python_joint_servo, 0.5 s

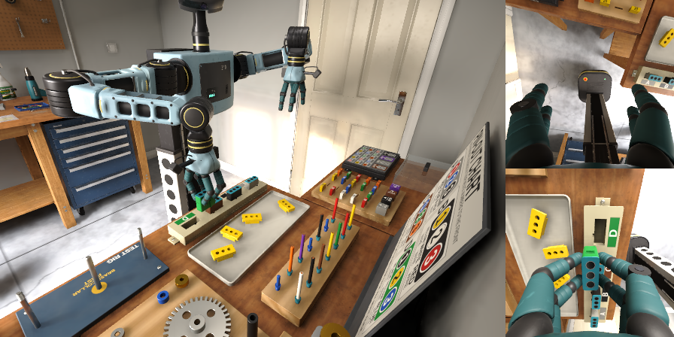R joints 85 96 -91 123 -93 84 35, 355 -400 105, 1 1 -100, -99 15 -1, 16, tips 19 -15 130, 19 17 131, -19 17 130, -19 -16 130. L joints 103 31 -81 106 -75 101 -13, 407 68 262, 0 0 -100, 0 -100 0, 112, tips 19 66 131, 19 -66 131, -19 -66 131, -19 66 131. Torso joints 748. Base. Camera 738 -850 482, -42 78 -46, 88 48 2
right.servo_j([1.476, 1.684, -1.580, 2.147, -1.615, 1.462, 0.616])
right.gripper.move(0.016)
right.move_thumb(0.019, -0.015, 0.130)
right.move_index(0.019, 0.017, 0.131)
right.move_middle(-0.019, 0.017, 0.130)
right.move_ring(-0.019, -0.016, 0.130)
left.servo_j([1.796, 0.538, -1.421, 1.844, -1.308, 1.770, -0.225])
left.gripper.move(0.112)
left.move_thumb(0.019, 0.066, 0.131)
left.move_index(0.019, -0.066, 0.131)
left.move_middle(-0.019, -0.066, 0.131)
left.move_ring(-0.019, 0.066, 0.131)
torso.move(0.748)
base.move(0.000, 0.000, 0.000)

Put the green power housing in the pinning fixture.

right.servo_j([1.422, 1.798, -1.632, 2.130, -1.656, 1.371, 0.518])
right.gripper.move(0.001)
right.move_thumb(0.019, -0.003, 0.125)
right.move_index(0.019, -0.003, 0.122)
right.move_middle(-0.019, -0.001, 0.123)
right.move_ring(-0.019, 0.001, 0.123)
left.servo_j([1.802, 0.537, -1.417, 1.838, -1.303, 1.776, -0.226])
torso.move(0.744)
